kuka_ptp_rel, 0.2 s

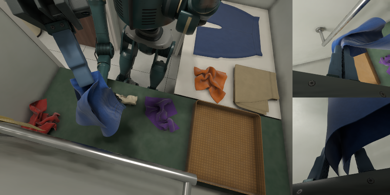R joints 27 -14 -21 67 138 -59 -114, 507 121 1104, 15 67 72, 98 -22 0, 40. L joints 143 5 -113 71 92 -106 5, 521 118 1350, 52 60 -61, -41 -45 -79, 2. Torso joints 413. Base. Camera 577 235 1530, -34 -11 -93, -41 91 5

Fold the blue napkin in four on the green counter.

R: GRIP(36.9)
L: GRIP(0.0)
